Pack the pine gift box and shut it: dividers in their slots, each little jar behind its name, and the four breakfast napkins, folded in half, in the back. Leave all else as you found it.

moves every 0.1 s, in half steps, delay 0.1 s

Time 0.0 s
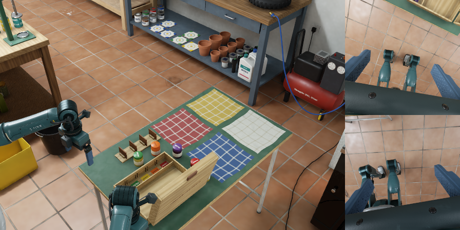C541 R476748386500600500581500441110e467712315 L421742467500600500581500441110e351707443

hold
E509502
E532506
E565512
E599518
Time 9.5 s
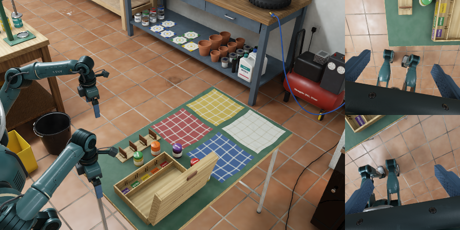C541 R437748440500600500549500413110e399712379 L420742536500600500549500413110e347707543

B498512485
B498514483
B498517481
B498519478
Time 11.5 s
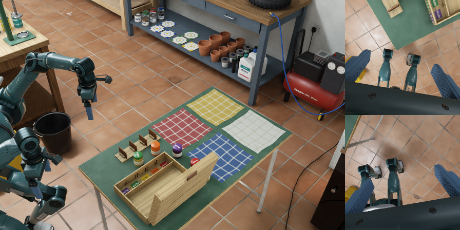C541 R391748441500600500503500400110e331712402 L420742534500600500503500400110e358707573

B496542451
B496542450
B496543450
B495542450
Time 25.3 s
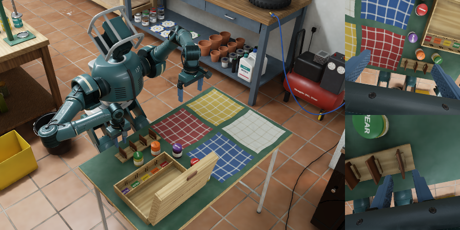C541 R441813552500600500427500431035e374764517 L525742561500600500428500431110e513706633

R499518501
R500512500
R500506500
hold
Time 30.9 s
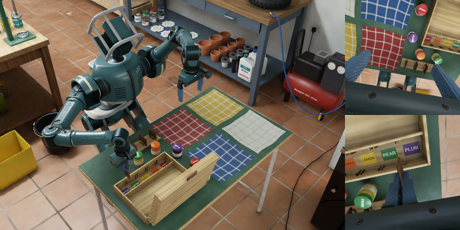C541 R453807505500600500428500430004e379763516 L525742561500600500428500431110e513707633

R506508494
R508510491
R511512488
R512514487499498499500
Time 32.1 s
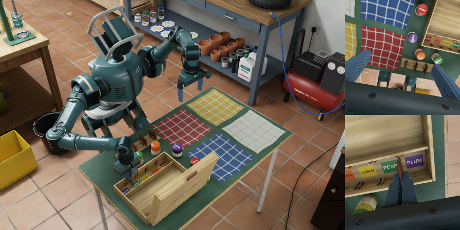C541 R457815501500600499429500430004e382765515 L525742561500600500428500431110e513707633

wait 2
R500502500
hold
R500506500
R500508500
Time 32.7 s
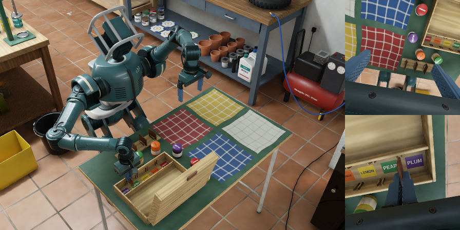C541 R457815501500600499429500430004e382766515 L525742561500600500428500431110e513707633

R500512500
R500512500
R500510500
R500510500
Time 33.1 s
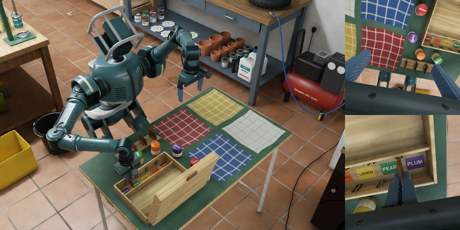C541 R457817501500600499429500430004e382766515 L525742561500600500428500431110e513707633

R500510500
R500512500501500501500
R500512500
R499512501
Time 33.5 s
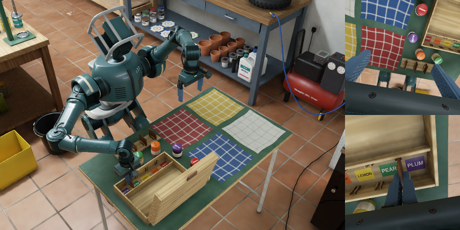C541 R457820501500600500429500430004e383767515 L525742561500600500428500431110e513707633

R499510499
R499510499
R499512499
R499512499
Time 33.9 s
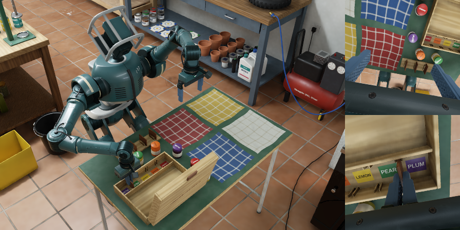C541 R457822501500600500429500430004e383768515 L525742561500600500428500431110e513707633

R499512499
R499512499
R499512499
R499512499
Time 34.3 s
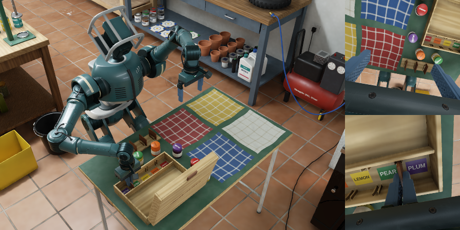C541 R457824501500600500429500430004e383769515 L525742561500600500428500431110e513707633

R499510499
R499510499
R500500500
hold
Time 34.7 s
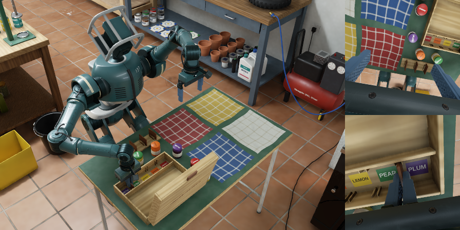C541 R457825501500600500429500430004e383769515 L525742561500600500428500431110e513706633

hold
hold
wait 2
R497500500500500500524
hold
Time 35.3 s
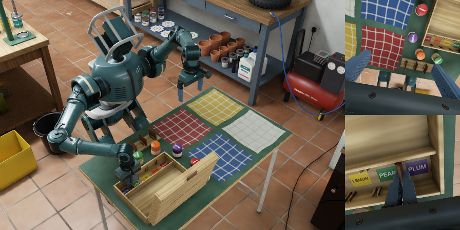C541 R457825501500600500429500430004e383769515 L525742561500600500428500431110e513707633

hold
hold
hold
hold
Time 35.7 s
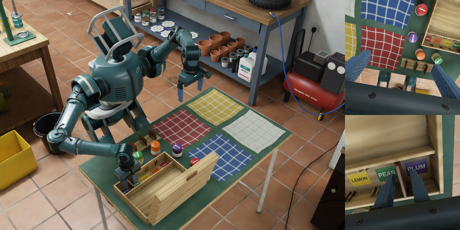C541 R457825501500600500429500430028e382769515 L525742561500600500428500431110e513707633

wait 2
R500494500
R501484499
R501468499
R501454501
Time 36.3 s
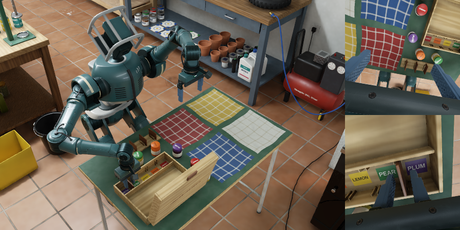C541 R457824501500600500429500430028e382769515 L525742561500600500428500431110e513707633

R502440507
R502434516
R500446541
R498468567
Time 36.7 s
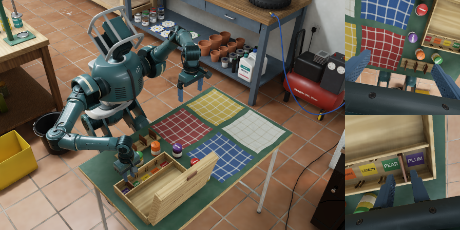C541 R457812503500600500429500430028e383765515 L525742561500600500428500431110e513707633

R496488579
R497496585503500500500
R497500585
R497500585
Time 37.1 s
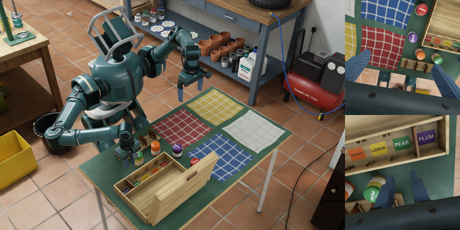C541 R456808518500600500429500430028e381764515 L525742561500600500428500431110e513707633

R497500585
R497500585e513492498
R497500585
R497498585
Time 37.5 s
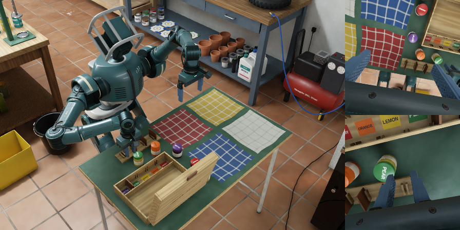C541 R456808536500600500429500430028e383764515 L525742561500600500428500431110e513706633

R497498585
R495500584
R496510579
R496522571
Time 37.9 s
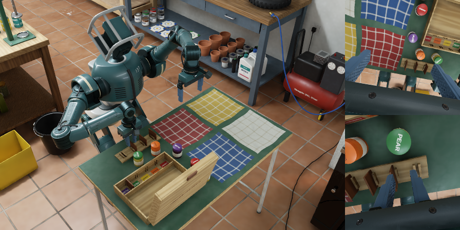C541 R455808553500600500429500430028e390763514 L525742561500600500428500431110e513706633

R498536545
R498544520
R499536504
R500522500
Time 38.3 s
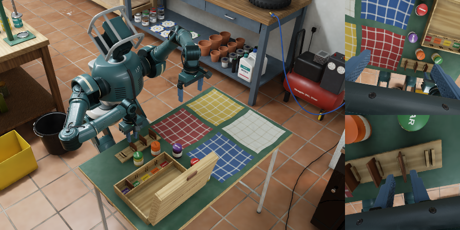C541 R454815563500600500429500430028e396766514 L525742561500600500428500431110e513706633

R501510499
hold
hold
R500500500
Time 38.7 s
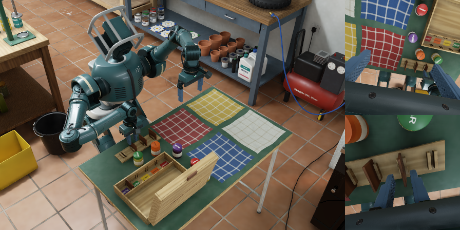C541 R454818563500600500429501430028e396768514 L525742561500600500428500431110e513706633

R500500500500500500492
R500502500
R500504500
R500508500
R501512499
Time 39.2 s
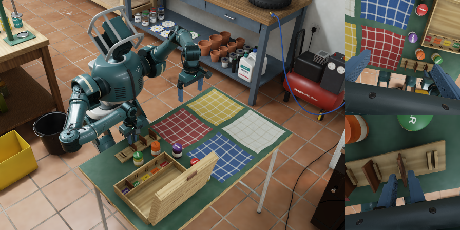C541 R454819563500600500429500430020e396768514 L525742561500600500428500431110e513706633

R501516499
R500518497500500503500
R499518499
R500518500e499504499
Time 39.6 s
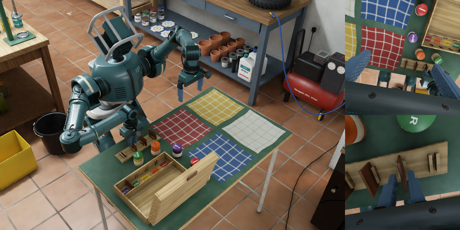C541 R454822563499600500429500430020e396770515 L525742561500600500428500431110e513706633

R500516500e500500500
R500514500
R500510500
hold
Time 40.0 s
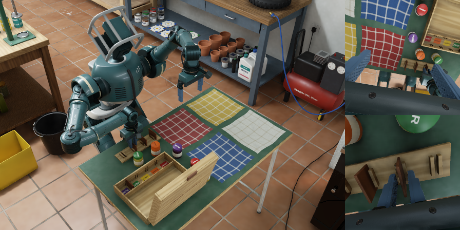C541 R454825563499600500429500430020e396770515 L525742561500600500428500431110e513707633

R500502500
R500502500500500500480
hold
hold
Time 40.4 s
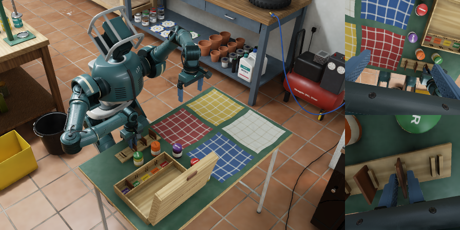C541 R454826563499600500429500430014e396771515 L525742561500600500428500431110e513707633

hold
hold
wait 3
R500494500
R500486500
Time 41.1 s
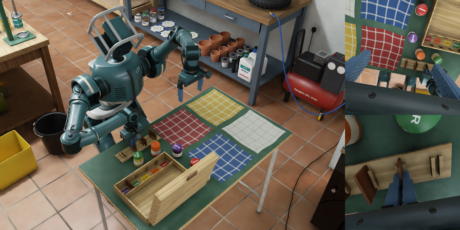C541 R454826563499600500429500430004e396771515 L525742561500600500428500431110e513707633

R500474500
R500464500499500499500
R501452501
R501442499
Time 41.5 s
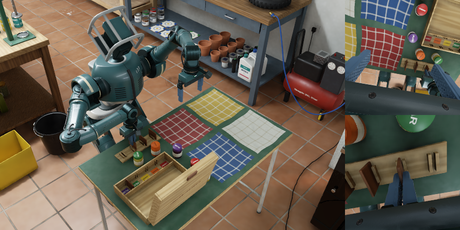C541 R454820563500600500429500430004e396768514 L525742561500600500428500431110e513707633

R501438496
R503438489501500499500
R509452470
R514468453
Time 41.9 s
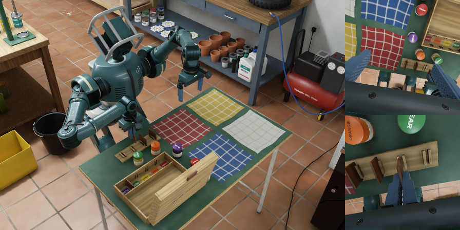C541 R455807561501600500429501430004e396762514 L525742561500600500428500431110e513707633

R517484442
R515496437
R515502435
R517502436
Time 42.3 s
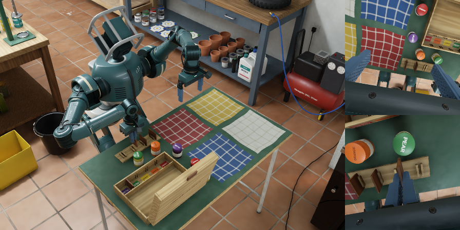C541 R458804549500600501429501430004e392762514 L525742561500600500428500431110e513707633

R517500436e489496500
R517500436
R518500434
R517502436497500500500
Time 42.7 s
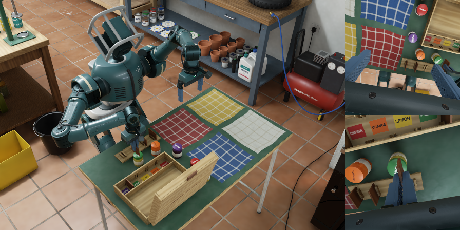C541 R462804536500600501429501430004e390762514 L525742561500600500428500431110e513706633

R517502436
R517500436
R517502436
R515506437
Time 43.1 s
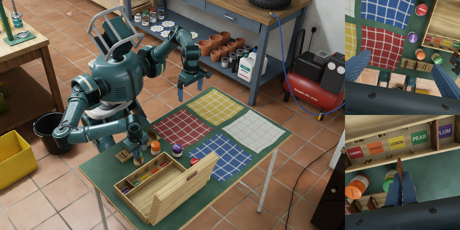C541 R465804522500600500429500430004e391762514 L525742561500600500428500431110e513706633

R513522446
R510536460
R505542480
R501540493
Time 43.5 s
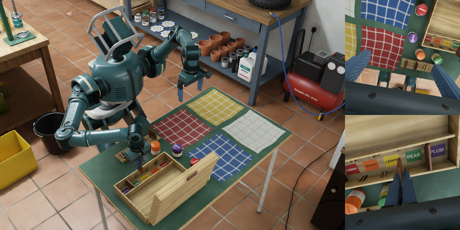C541 R468809512500600500429500430004e393764514 L525742561500600500428500431110e513706633

R499530499
R500518500
R500508500
hold
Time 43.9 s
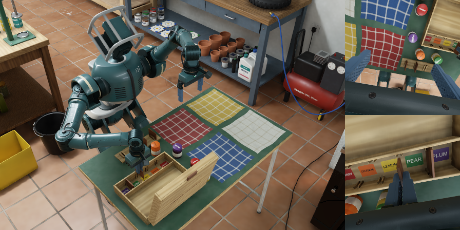C541 R468815512500600500429500430004e392767514 L525742561500600500428500431110e513706633

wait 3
R503500500
R504502498
R501504499
R500508500
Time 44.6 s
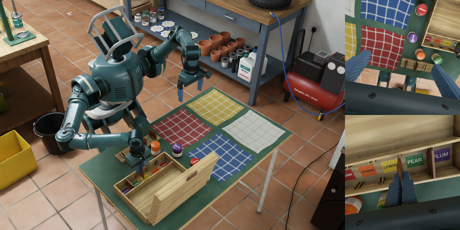C541 R468815512500600500429500430004e393767514 L525742561500600500428500431110e513706633

R500510500
R500510500
R500510500
R500510500
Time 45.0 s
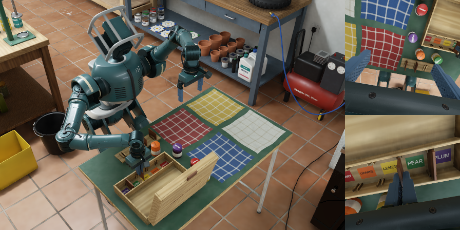C541 R468817512500600500429500430004e393767514 L525742561500600500428500431110e513706633

R500510500
R500512500
R500512500
R500510500
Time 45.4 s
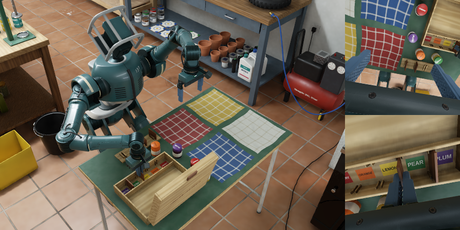C541 R468819512500600500429500430004e392768514 L525742561500600500428500431110e513706633

R500510500
R500512500
R500512500
R500510500
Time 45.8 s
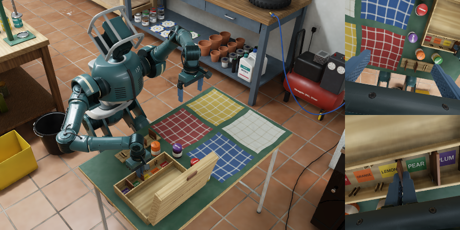C541 R468821512500600500429500430004e392769515 L525742561500600500428500431110e513706633

R500510500
R500510500
R500512500
R500512500
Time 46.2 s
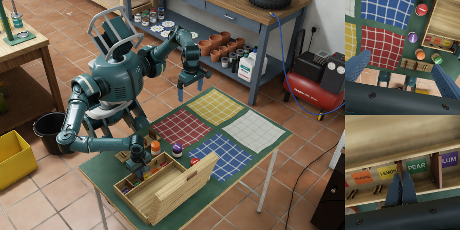C541 R468823512500600500429500430004e392770515 L525742561500600500428500431110e513706633

R499512501
R499510501
hold
R500500500
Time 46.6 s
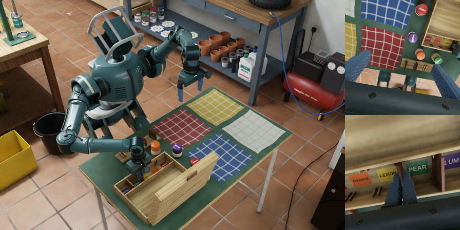C541 R468825512500600500429500430004e392771515 L525742561500600500428500431110e513706633

hold
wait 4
R500500500500500500524
hold
hold
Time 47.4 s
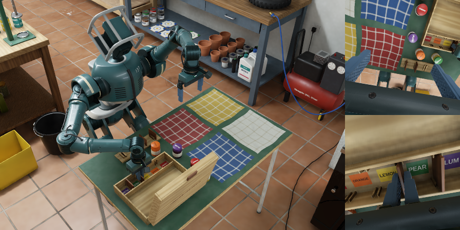C541 R468825512500600500429500430013e392771515 L525742561500600500428500431110e513706633

hold
hold
hold
hold
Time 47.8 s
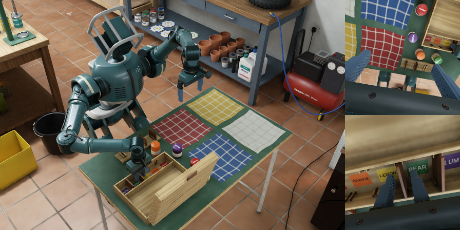C541 R468825512500600500429500430028e392771515 L525742561500600500428500431110e513706633

hold
R500492500
R500484500
R500468500
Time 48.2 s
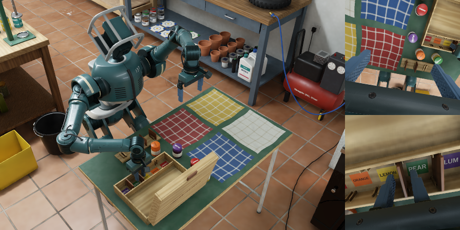C541 R468824512500600500429500430028e392771515 L525742561500600500428500431110e513706633

R499454501
R500438506
R500432514
R501444540
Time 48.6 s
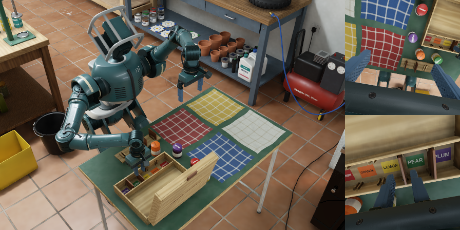C541 R468814513500600500429500430028e392768514 L525742561500600500428500431110e513706633

R499466565
R498486581
R498496586
R498500586
